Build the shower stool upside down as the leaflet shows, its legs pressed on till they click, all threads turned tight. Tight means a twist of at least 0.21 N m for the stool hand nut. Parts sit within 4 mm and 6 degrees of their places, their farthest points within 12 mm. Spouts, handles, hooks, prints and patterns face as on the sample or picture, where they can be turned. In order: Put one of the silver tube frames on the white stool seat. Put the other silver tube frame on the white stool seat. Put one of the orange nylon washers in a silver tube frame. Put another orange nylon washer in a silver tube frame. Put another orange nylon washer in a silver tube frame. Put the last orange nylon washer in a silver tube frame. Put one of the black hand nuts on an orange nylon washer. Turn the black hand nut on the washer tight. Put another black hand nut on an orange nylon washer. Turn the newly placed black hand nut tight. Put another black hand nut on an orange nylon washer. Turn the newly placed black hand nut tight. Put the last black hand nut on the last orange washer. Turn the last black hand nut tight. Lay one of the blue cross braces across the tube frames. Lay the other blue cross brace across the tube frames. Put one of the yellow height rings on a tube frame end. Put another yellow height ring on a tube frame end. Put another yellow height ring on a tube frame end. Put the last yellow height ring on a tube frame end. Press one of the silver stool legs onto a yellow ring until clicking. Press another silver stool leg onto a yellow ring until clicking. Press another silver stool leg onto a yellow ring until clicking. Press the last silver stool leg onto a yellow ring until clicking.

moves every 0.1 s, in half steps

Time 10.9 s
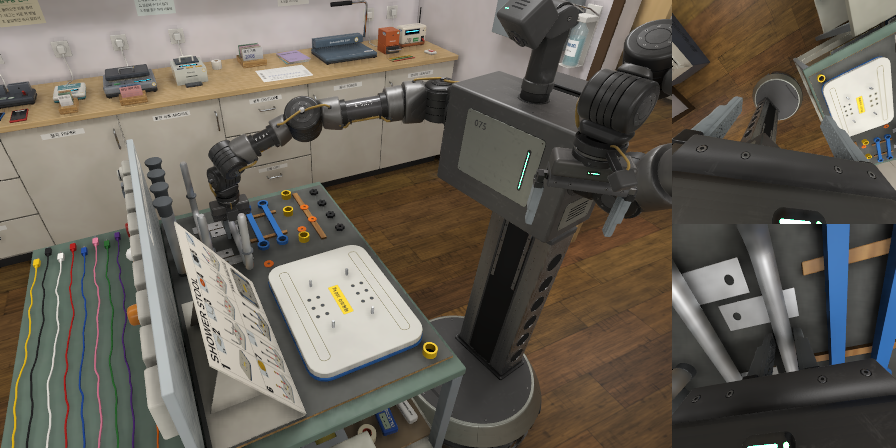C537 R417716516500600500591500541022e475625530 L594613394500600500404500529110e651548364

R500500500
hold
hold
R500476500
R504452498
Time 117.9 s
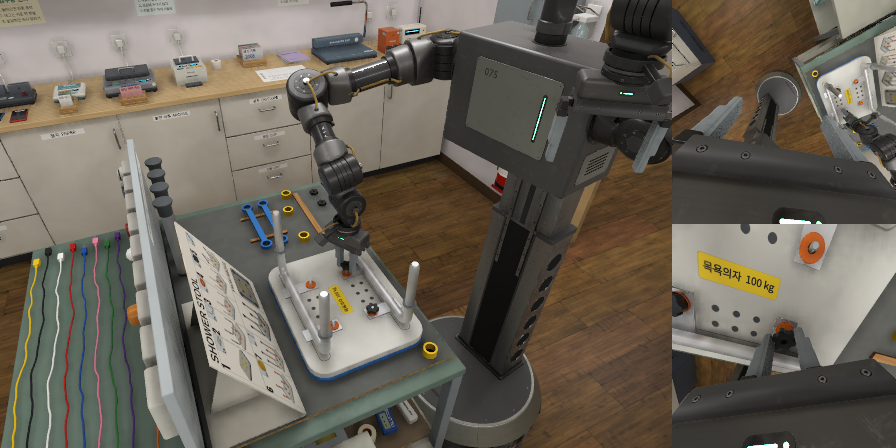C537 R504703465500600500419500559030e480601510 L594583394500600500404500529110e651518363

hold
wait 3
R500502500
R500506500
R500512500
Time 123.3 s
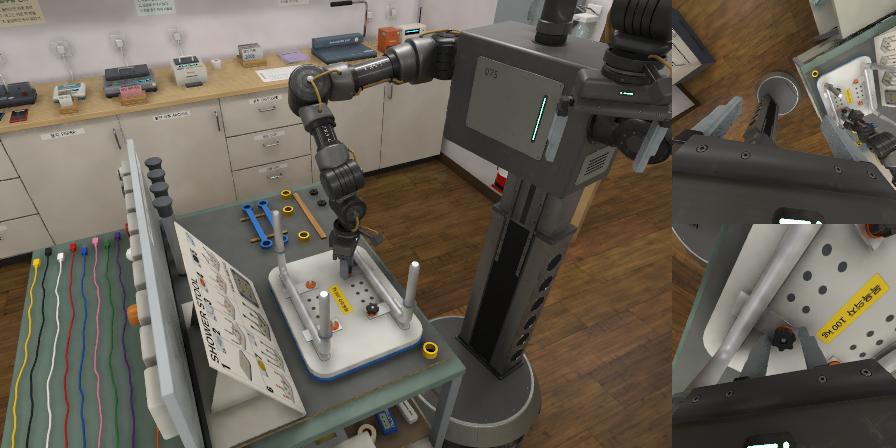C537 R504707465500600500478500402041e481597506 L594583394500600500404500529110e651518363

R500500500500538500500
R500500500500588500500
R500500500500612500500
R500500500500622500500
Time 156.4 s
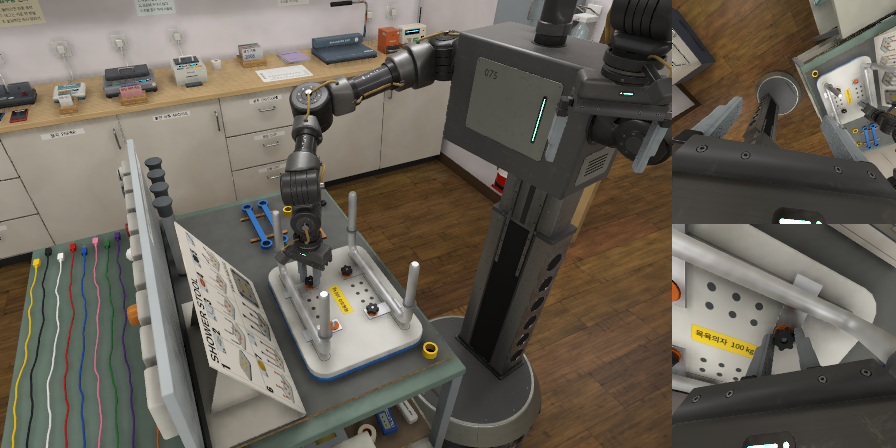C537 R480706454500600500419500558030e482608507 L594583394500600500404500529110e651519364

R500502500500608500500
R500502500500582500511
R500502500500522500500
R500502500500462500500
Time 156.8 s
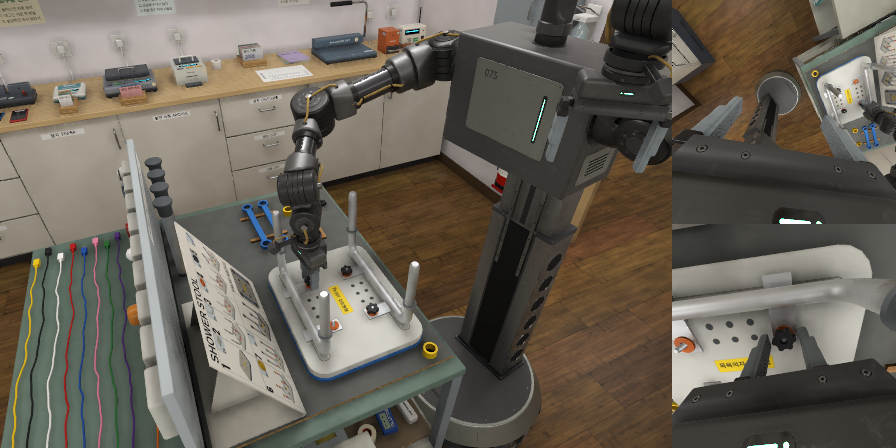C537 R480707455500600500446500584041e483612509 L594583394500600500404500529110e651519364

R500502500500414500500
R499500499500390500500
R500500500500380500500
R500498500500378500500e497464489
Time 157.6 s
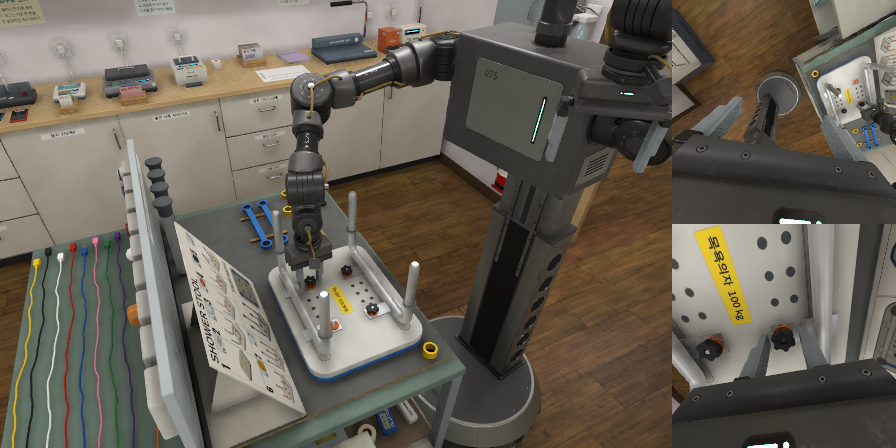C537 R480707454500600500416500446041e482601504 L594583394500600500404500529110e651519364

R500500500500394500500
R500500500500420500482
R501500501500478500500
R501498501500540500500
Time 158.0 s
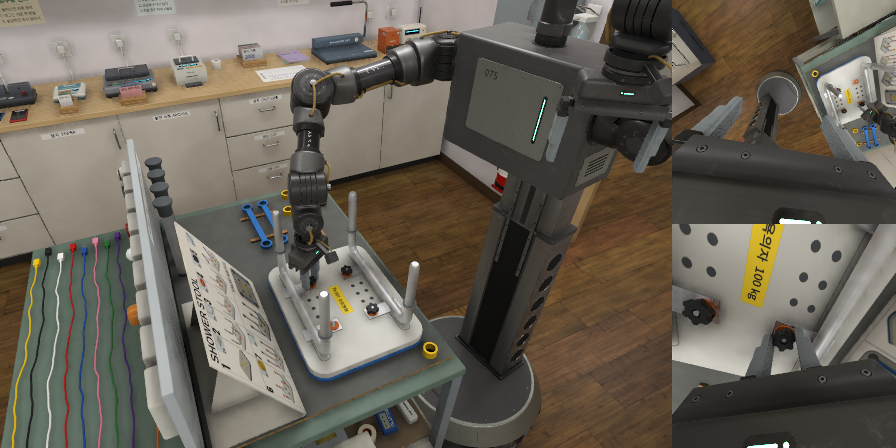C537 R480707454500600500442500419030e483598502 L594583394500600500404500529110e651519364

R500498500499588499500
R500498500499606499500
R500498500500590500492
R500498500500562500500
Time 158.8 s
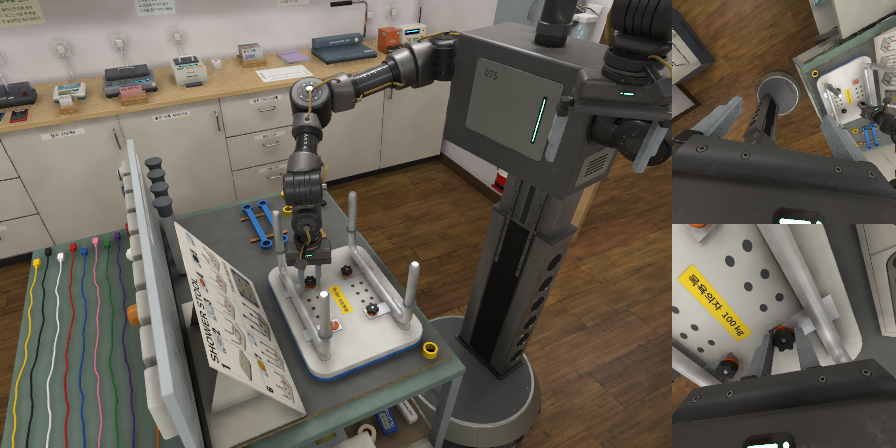C537 R480707454500600500400500495030e482605506 L594583394500600500404500529110e651519364

R500498500500572500500
R500498500500600500500
R500498500500618500500e502522510
R500498500500618500500
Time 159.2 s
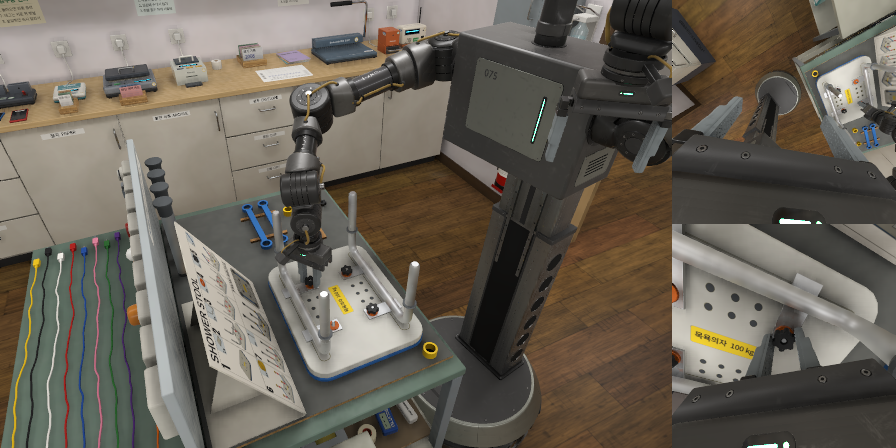C537 R480707454500600500419500559030e483609508 L594583394500600500404500529110e651519364

R500498500500606500500
R500498500500580500511
R500498500500522500500
R500500500500466500500
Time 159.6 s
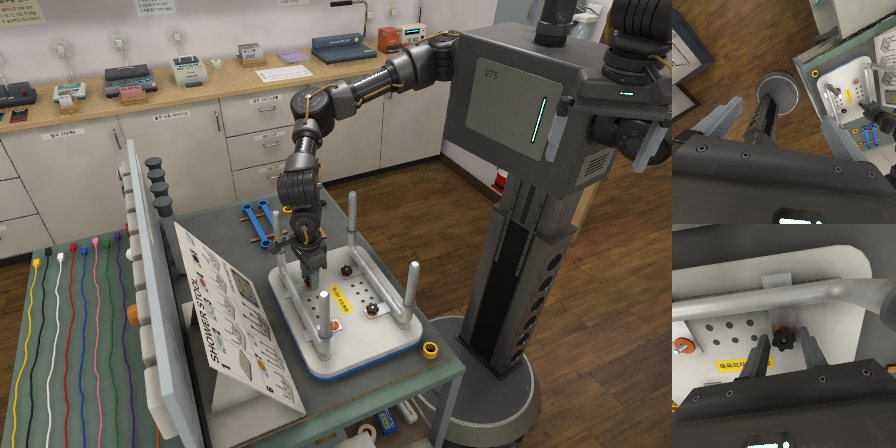C537 R479707455500600500447500585041e483612509 L594583394500600500404500529110e651519364

R500502500500442500500
R500500500500448500500
R500500500500456500500
R501500501500460500500
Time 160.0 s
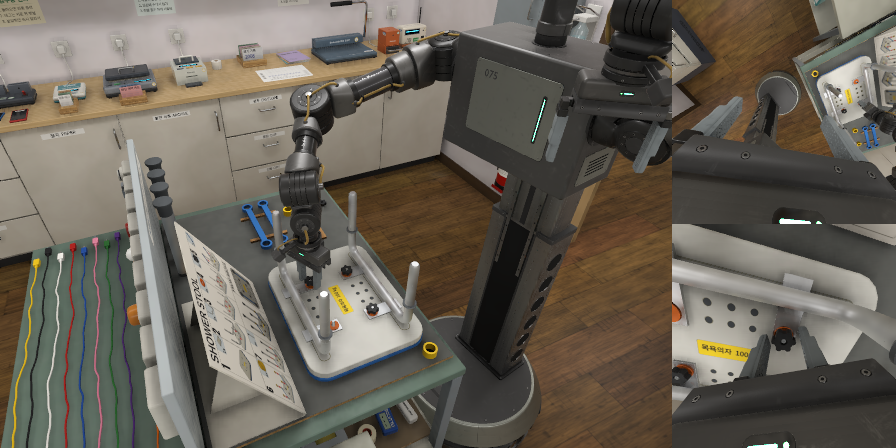C537 R479707454500600500421500561041e483610508 L594583394500600500404500529110e651519364

R501500501500460500500
R500498500500454500500
R500500500500428500500
R501500499500402500500
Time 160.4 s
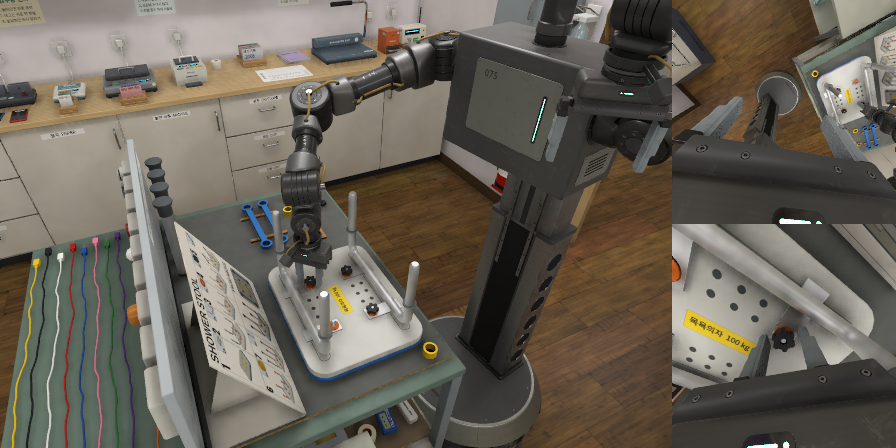C537 R480707455500600500403500525041e482608507 L594583394500600500404500529110e651519364

R501500501500382500500
R500498500500380500500e499464483
R500500500500378500500
R500498500500382500500
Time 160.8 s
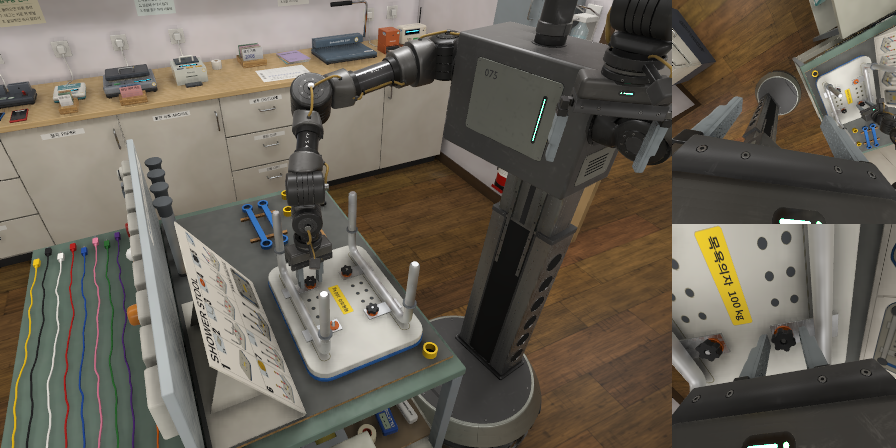C537 R480707454500600500416500446041e482601504 L594583394500600500404500529110e651518364

R500500500500394500500
R500500500500418500482
R500500500500478500500
R499498501500540500500
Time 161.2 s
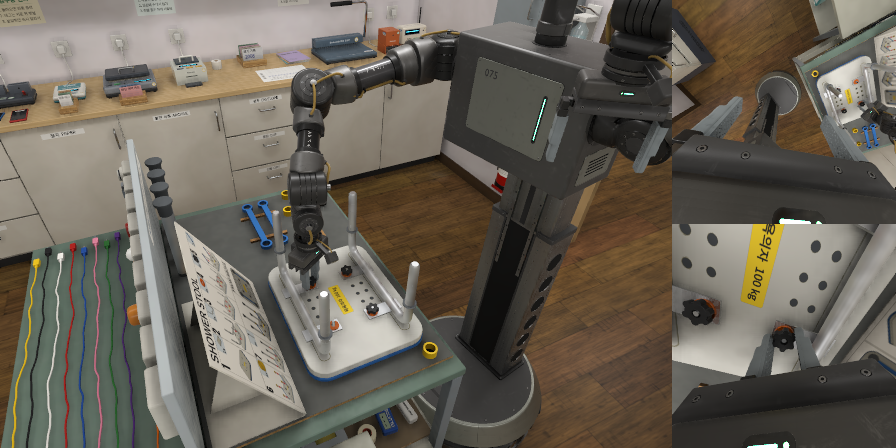C537 R480707454500600500442500419030e483598502 L594583394500600500404500529110e651519364

R500498500500588500500
R500498500500610500500
R500498500500622500492
R500498500500618500500
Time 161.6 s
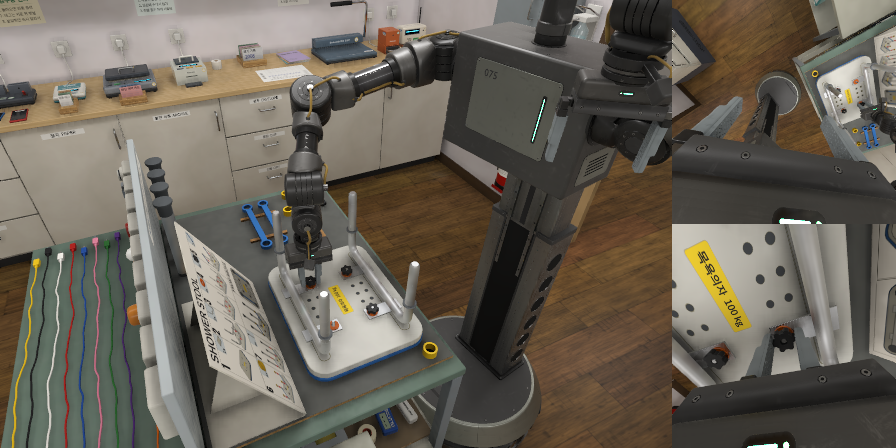C537 R480707454500600500402500479030e482603505 L594583394500600500404500529110e651519364

R500498500500592500500
R500498500500562500500
R500498500500546500500
R500498500500540500500
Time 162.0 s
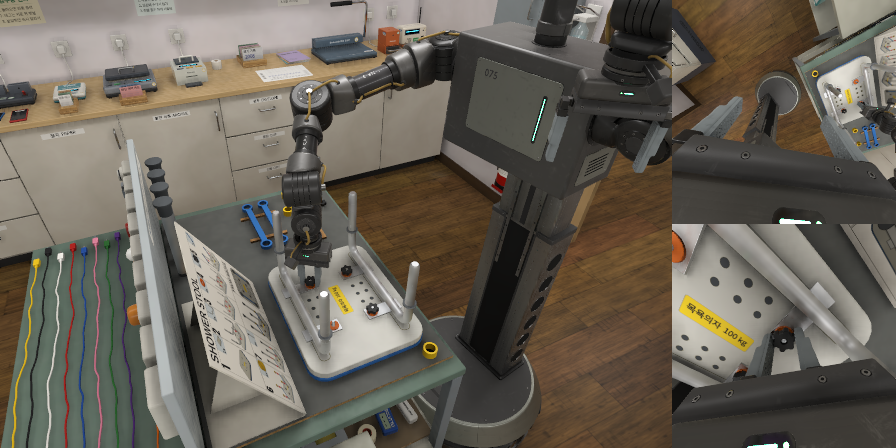C537 R480707454500600500403500523030e482607507 L594583394500600500404500529110e651519364

R500498500500540500500
R500498500500544500500
R500498500500570500500
R500498500500594500500
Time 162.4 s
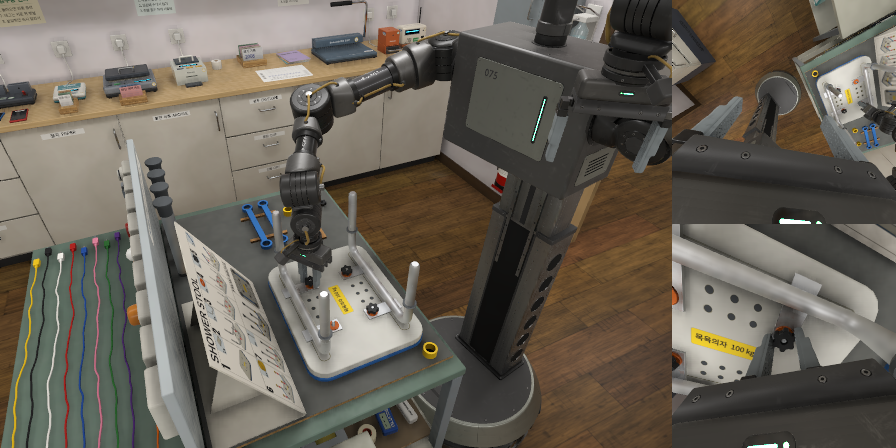C537 R480707454500600500419500559030e483609508 L594583394500600500404500529110e651519364

R500498500500580500500
R500498500500552500500
R500498500500532500500
R500498500500528500500
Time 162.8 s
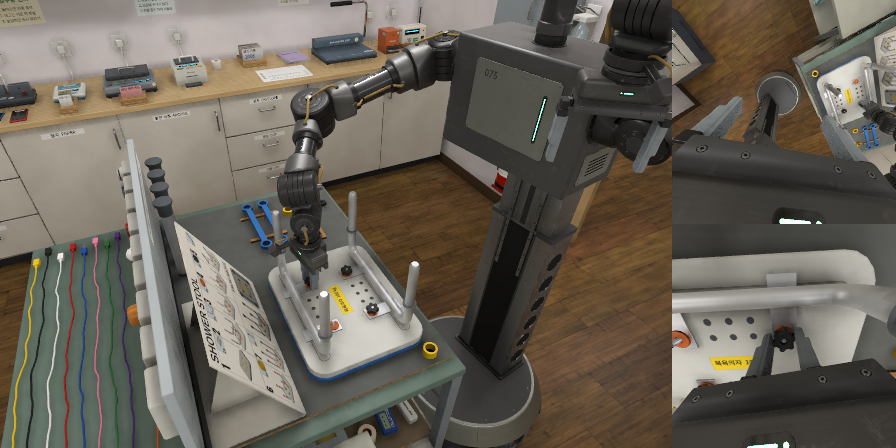C537 R480707454500600500446500584030e483612509 L594583394500600500404500529110e651519364

R500498500500526500500
R500498500500524500500
R500498500500516500500
hold
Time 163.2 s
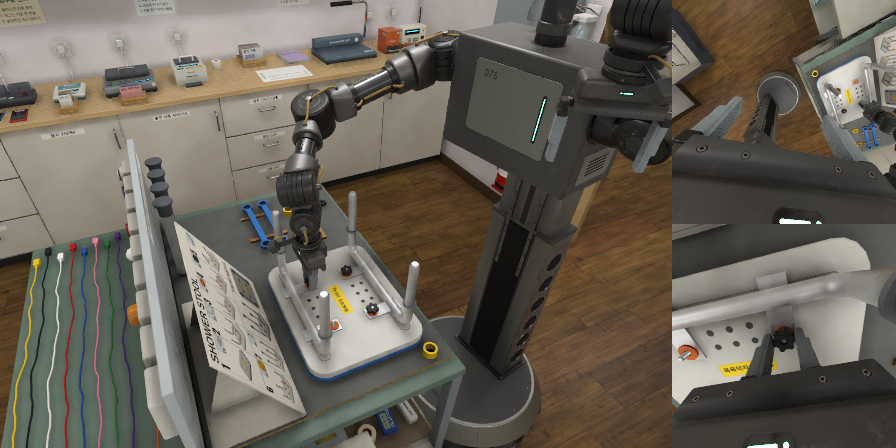C537 R480707454500600500458500591030e483613509 L594583394500600500404500529110e651519364

hold
R500498500500470500512
R500498500500436500500e497480492
R500498500500406500500
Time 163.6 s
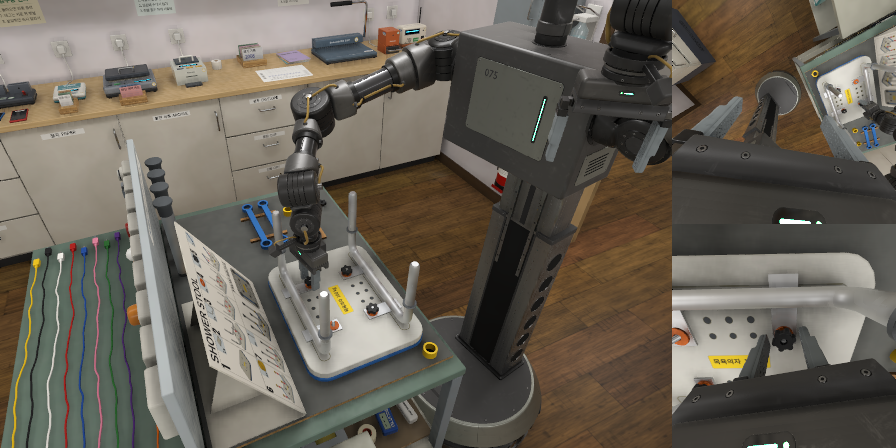C537 R480707454500600500435500576042e483612509 L594583394500600500404500529110e651518364

R500500500500390500500
R500500500500382500500
R500500500500378500500
R501500501500378500500
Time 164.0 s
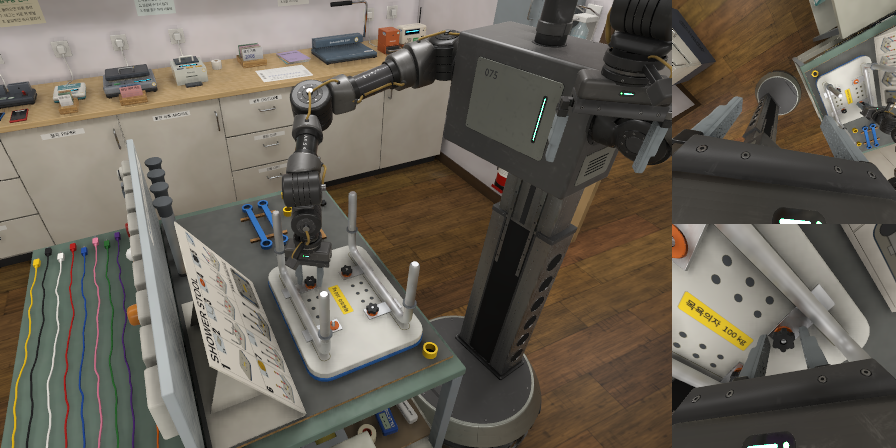C537 R480707454500600500400500505042e483606506 L594583394500600500404500529110e651518363

R500500500500378500500
R500500500500378500500
R500498500500380500500
R501498501500394500500e501468484
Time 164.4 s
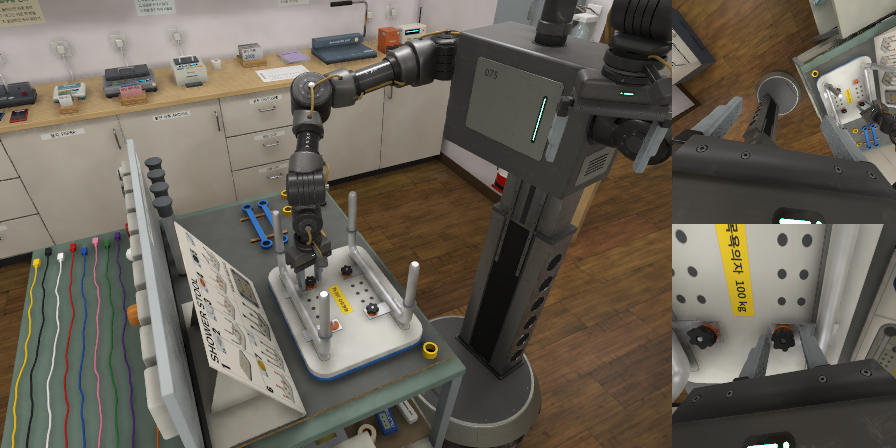C537 R480707454499600500428499431042e483601504 L594583394500600500404500529110e651518363

R500498500500418500481
R500500500500478500500
R500500500500540500500
R499500499499590499500
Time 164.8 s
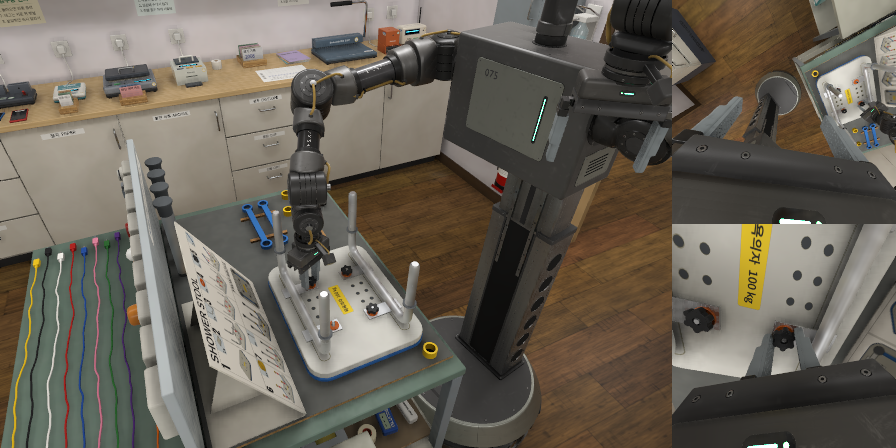C537 R480707454499600500432500427030e483598502 L594583394500600500404500529110e651519364

R500500500499612499500
R500500500500622500492
R500500500500622500500
R500500500500622500500
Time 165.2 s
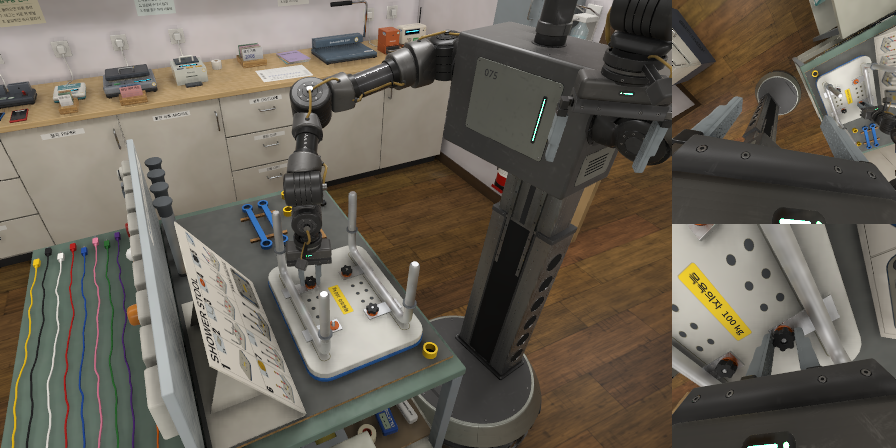C537 R480707454500600500400500500029e482604506 L594583394500600500404500529110e651519364

R500500500500622500500
R500500500500622500500
R500500500500620500500
R500500500500606500500
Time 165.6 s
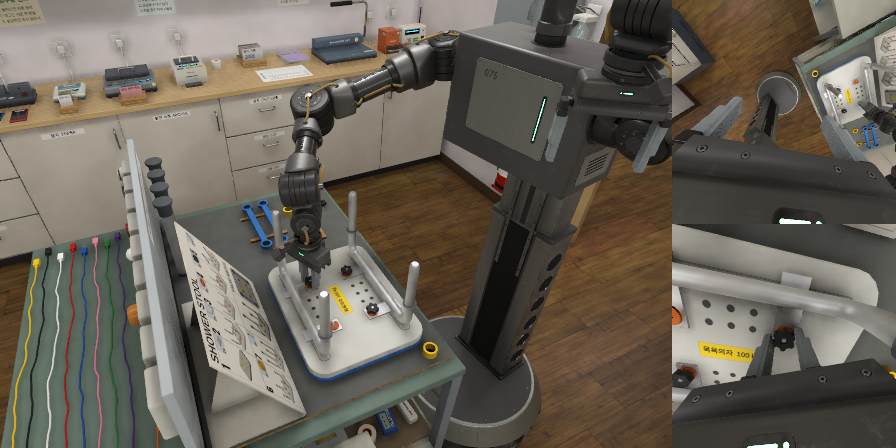C537 R480707454500600500432500573029e483610508 L594583394500600500404500529110e651519364

R500500500500580500512
R500500500500522500500
R500500500500460500500
R500500500500412500500e495472490
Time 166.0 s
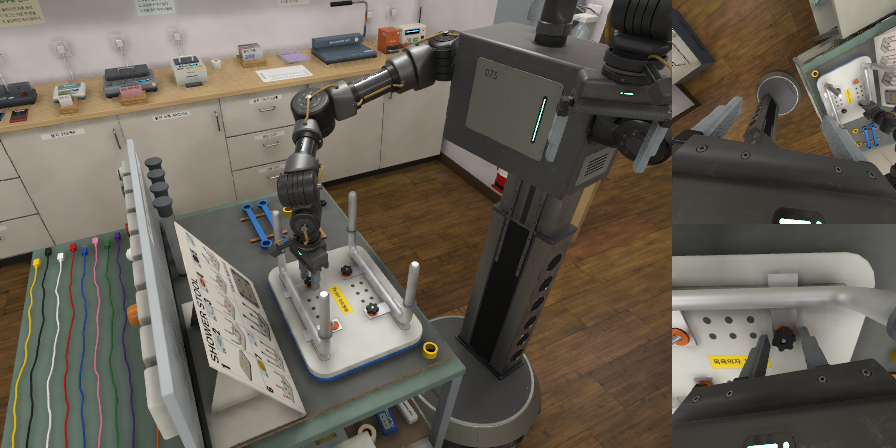C537 R480707455500600500435500576041e483612509 L594583394500600500404500529110e651519364

R500500500500388500500
R500500500500380500500
R500500500500378500500
R500500500500378500500
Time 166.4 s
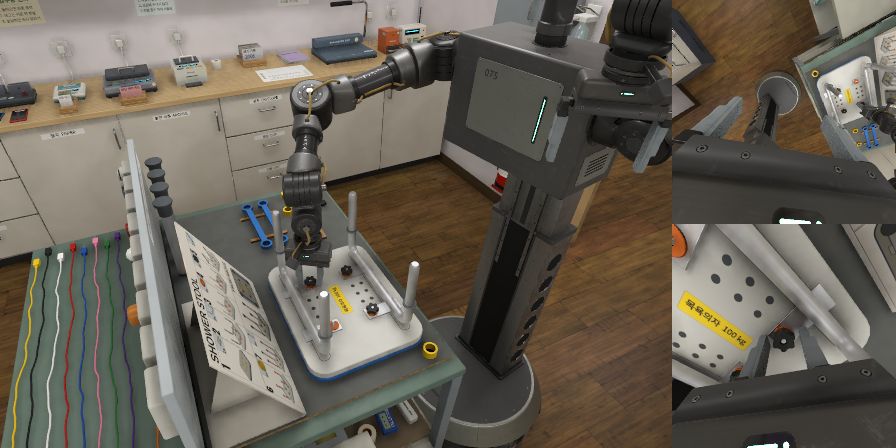C537 R479707454500600500400500505041e482606506 L594583394500600500404500529110e651519364

R500498500500378500500
R500500500500378500500
R501500501500380500500
R500500500500394500500
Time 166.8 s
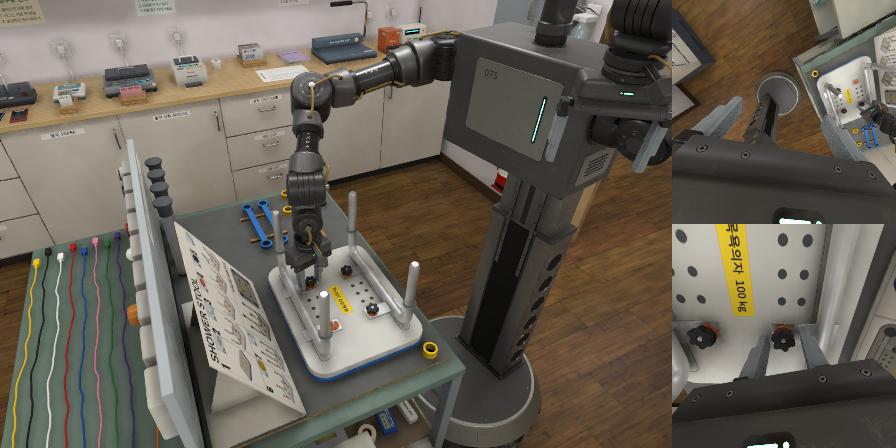C537 R480707454499600500428500431041e482600503 L594583394500600500404500529110e651519364

R500498500500420500481
R500498500500478500500
R501500501500540500500
R500500500499588499500
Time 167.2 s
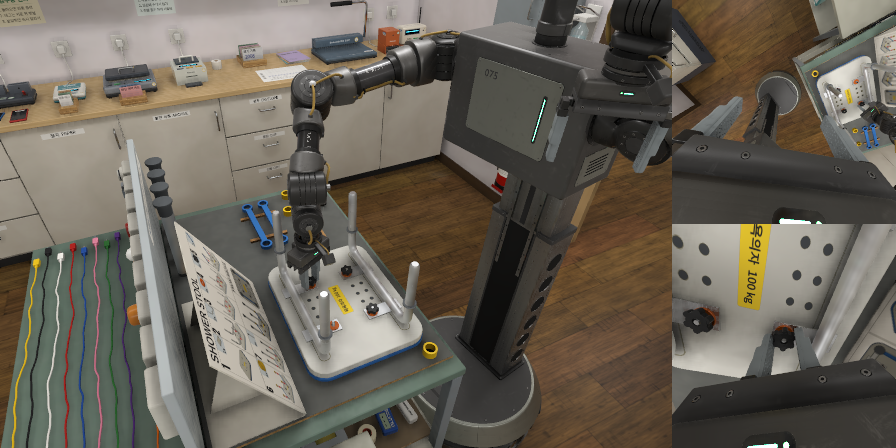C537 R480707454499600500431500428029e483599503 L594583394500600500404500529110e651519364

R500500500499610499500
R500500500500620500492
R500500500500622500500
R500500500500622500500
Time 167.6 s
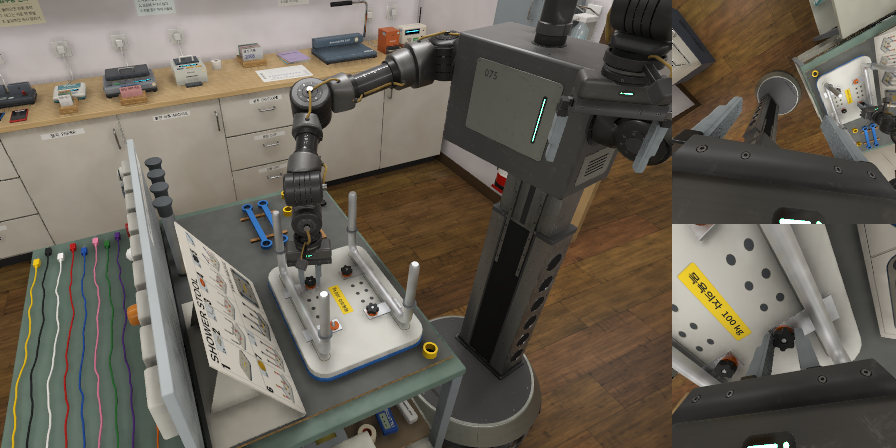C537 R480707454500600500400500500029e482605506 L594583394500600500404500529110e651519364

R500500500500622500500
R499500499500624500500
R499500499500620500500e504524507
R500500500500608500500
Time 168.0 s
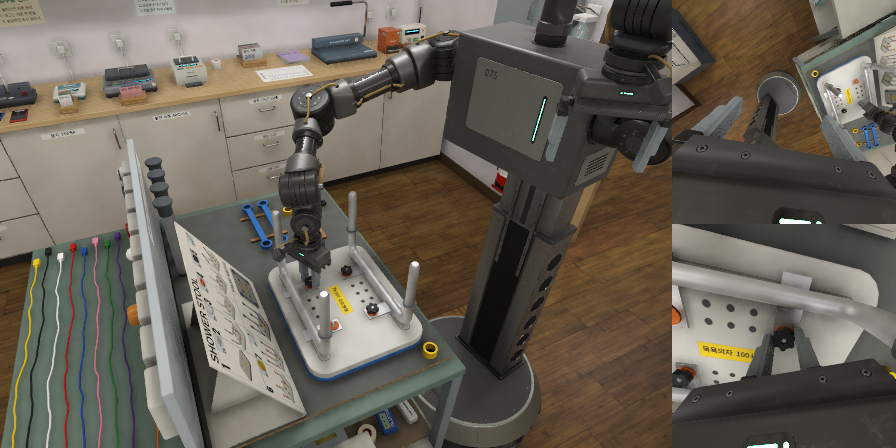C537 R480707454500600500431500573029e483611508 L594583394500600500404500529110e651519364

R500500500500582500512
R500500500500522500500
R500500500500460500500
R500500500500412500500
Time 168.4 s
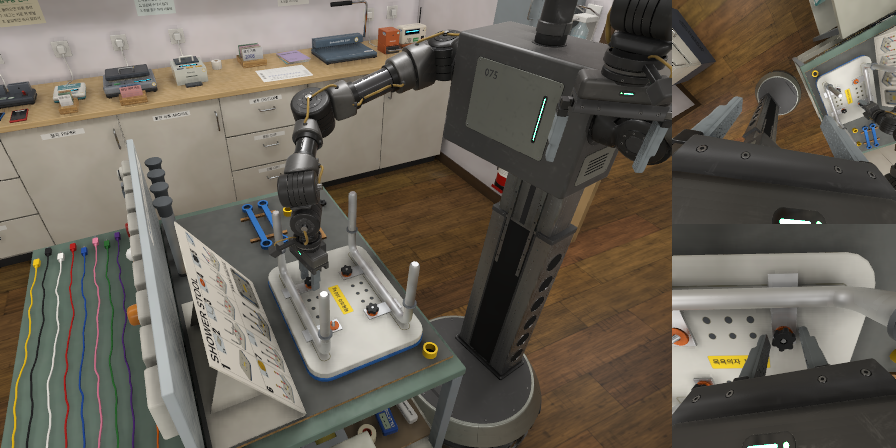C537 R480707455500600501435500576041e483612509 L594583394500600500404500529110e651518363

R500500500500390500500
R500500500500380500500
R500500500500378500500
R500500500499378499500e497464486
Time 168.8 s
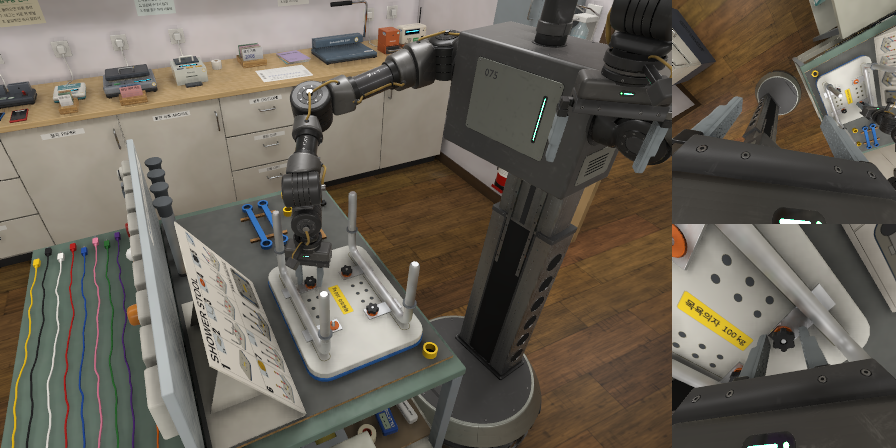C537 R479707454500600500400500505041e483607506 L594583394500600500404500529110e651518363

R500500500499378499500
R500498500500378500500
R500498500500380500500
R500500500500394500500
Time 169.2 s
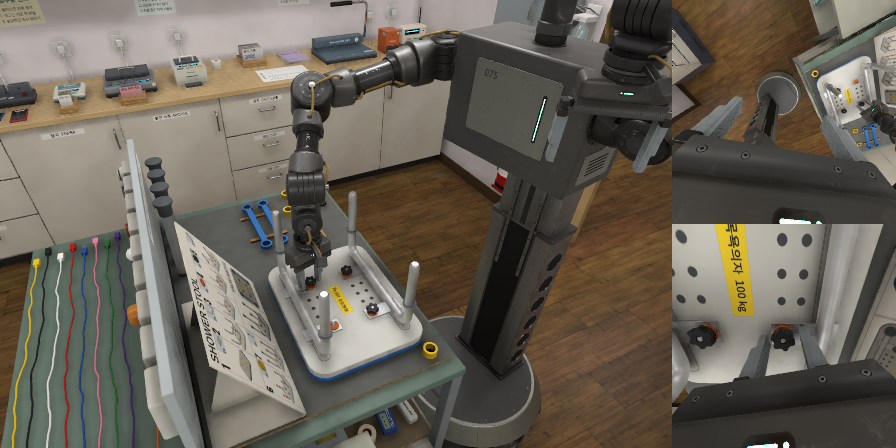C537 R479707454500600500428500431041e483600503 L594583394500600500404500529110e651518364

R501500501500418500481
R500500500500478500500
R500500500500540500500
R500500500500588500500
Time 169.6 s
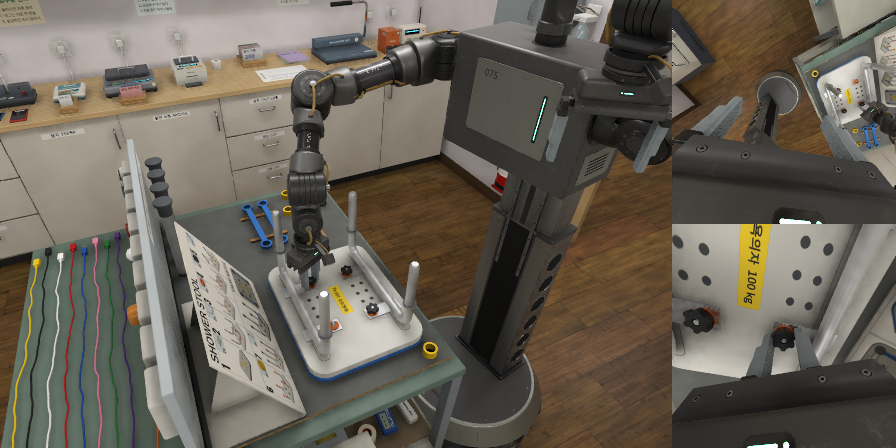C537 R480707455500600500431500428029e483599502 L594583394500600500404500529110e651518364

R500500500500610500500
R500500500500620500492
R500500500500622500500
R499500499500624500500
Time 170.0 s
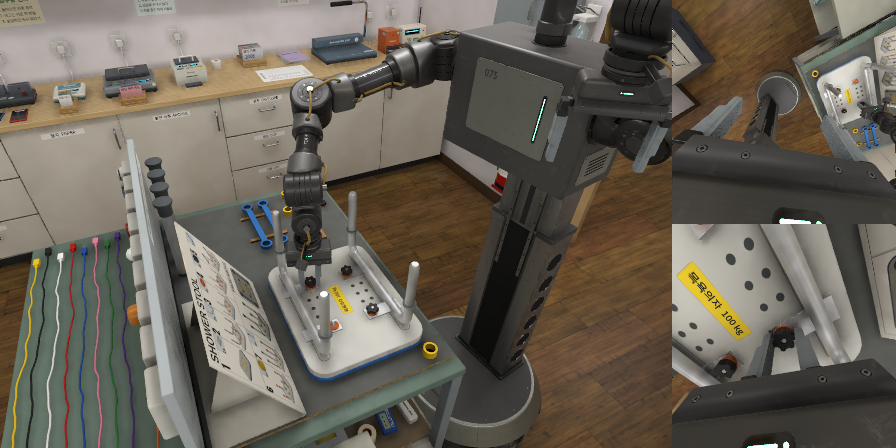C537 R480707455500600500400500500029e482605506 L594583394500600500404500529110e651518364

R499500499499624501500
R499500499499624501500
R499500499499618501500
R499500499500606500500
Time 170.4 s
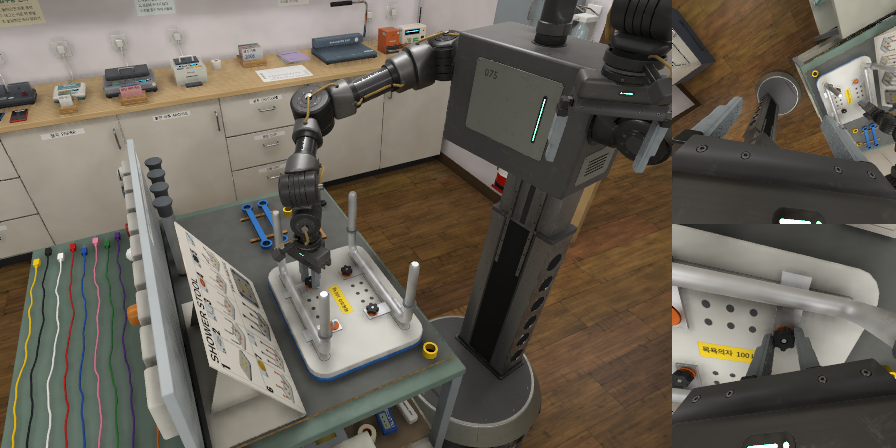C537 R480707455500600500432500573029e483611508 L594583394500600500404500529110e651518364

R499500499500586500500
R499500499500552500500
hold
hold
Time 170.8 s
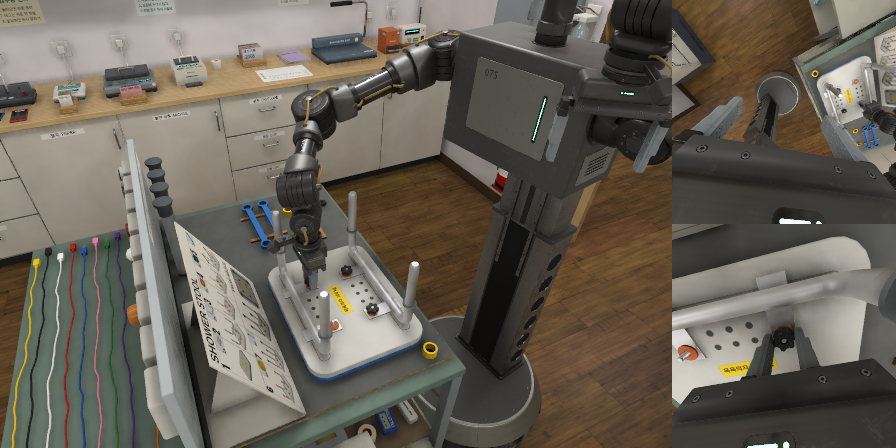C537 R480707455500600500458500591029e484614509 L594583394500600500404500529110e651518364

hold
R499500499499470501512
R499500499499436501500
R499500499500404500500e496472493
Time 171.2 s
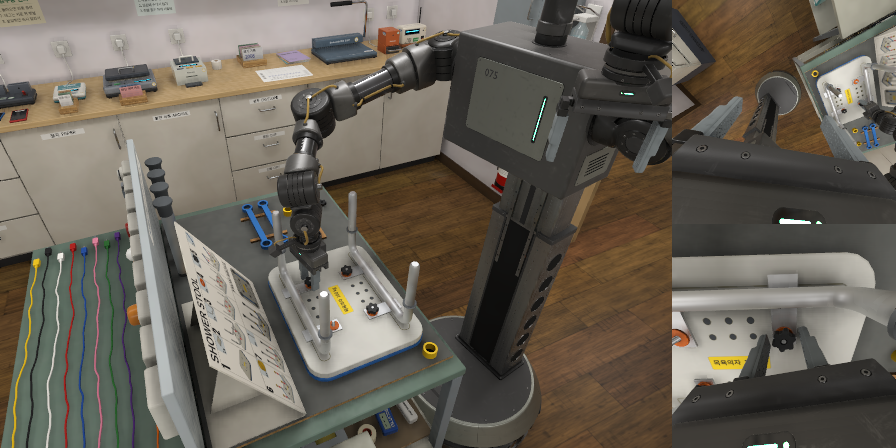C537 R479707454500600500435500576041e483612509 L594583394500600500404500529110e651518364

R501500501500388500500
R501498501500380500500
R501500501500378500500
R500500500500378500500
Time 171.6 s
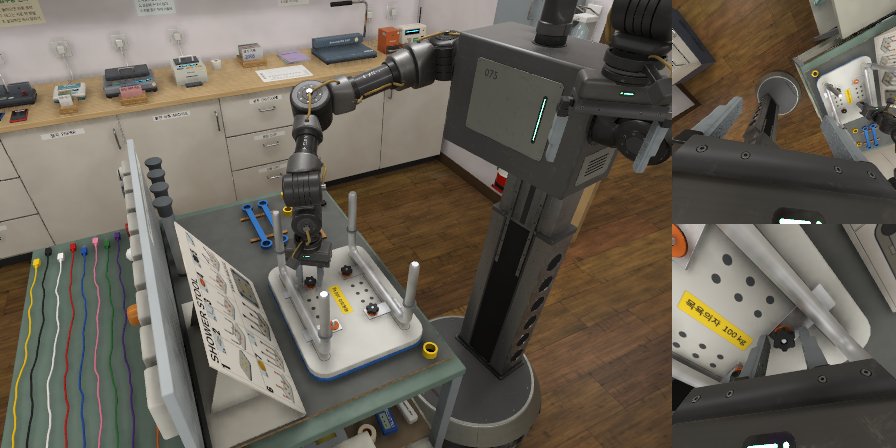C537 R480707454500600500400500506041e482607507 L594583394500600500404500529110e651519364

R500500500500378500500
R500500500500376500500
R500498500500380500500
R500500500500396500500
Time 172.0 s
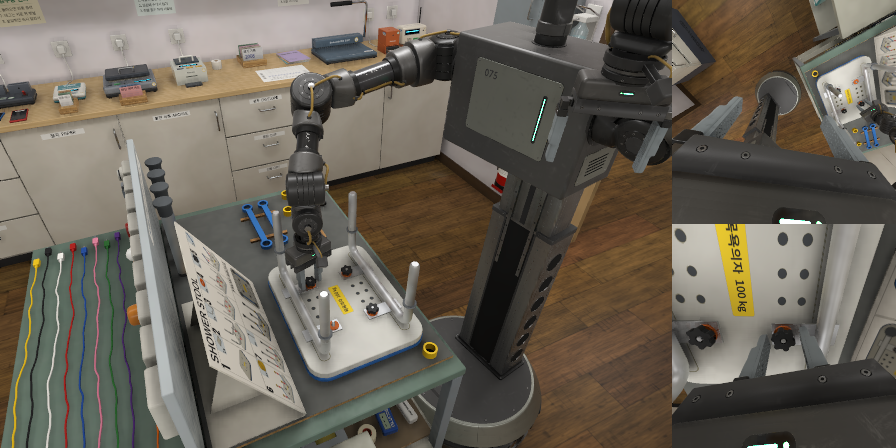C537 R480707454500600500428499431041e482601504 L594583394500600500404500529110e651519364

R500500500500420500481
R500500500500478500500
R500498500500538500500
R500500500500588500500e499516510
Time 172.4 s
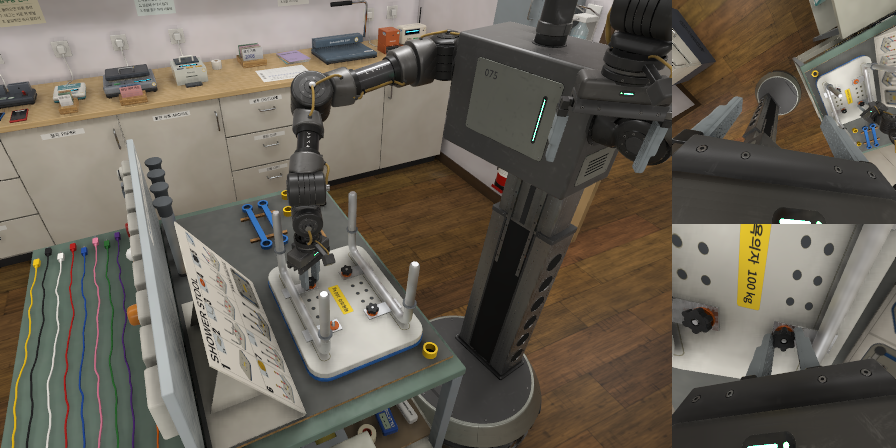C537 R480707455500600500431500427029e483600503 L594583394500600500404500529110e651519364

R500500500500612500500
R500500500500622500492
R500500500500622500500
R499500499500622500500
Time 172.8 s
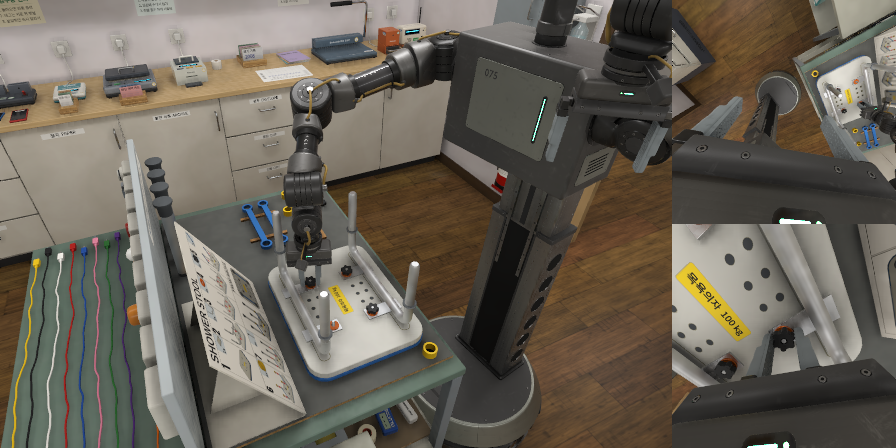C537 R480707455500600500400500500029e482605506 L594583394500600500404500529110e651519364

R499500499500622500500
R499500499500622500500
R499500499500620500500
R499500499499606501500
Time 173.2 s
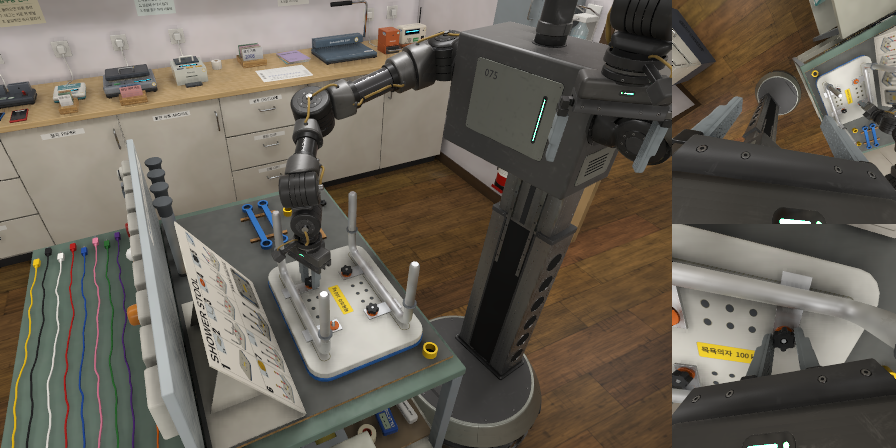C537 R480707455500600501432499573029e483611508 L594583394500600500404500529110e651519364

R499498499499582501512
R499498499499522501500
R499498499500460500500
R500500500500412500500
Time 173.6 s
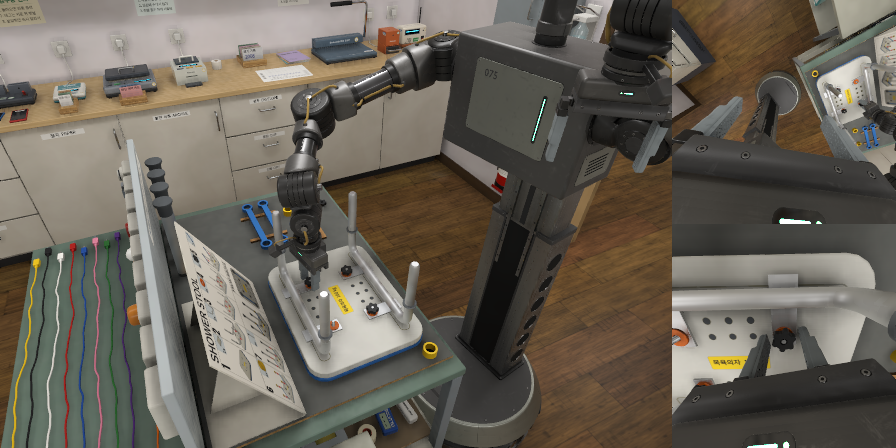C537 R479707454500600501435499576041e483612509 L594583394500600500404500529110e651519364

R501502501500390500500e495470490
R501500501500380500500
R500500500500378500500
R500500500500378500500
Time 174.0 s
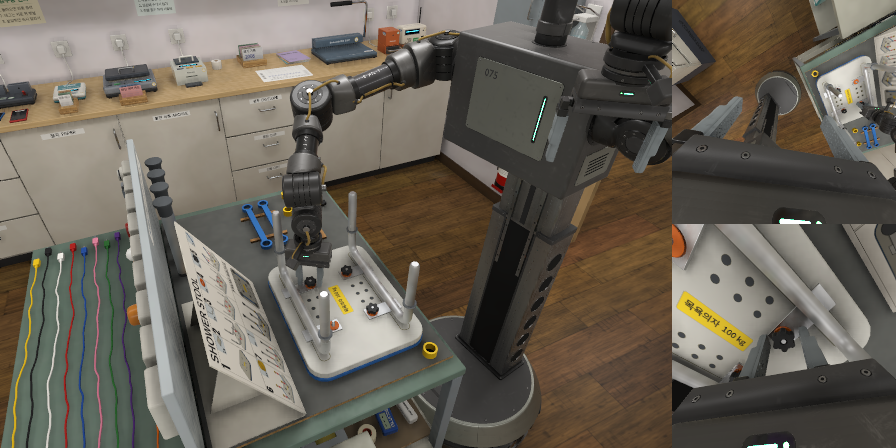C537 R479707454499600500400499505041e483607506 L594583394500600500404500529110e651518363

R500498500500378500500
R501498501500378500500
R500498500501380499500
R500500500501392499500
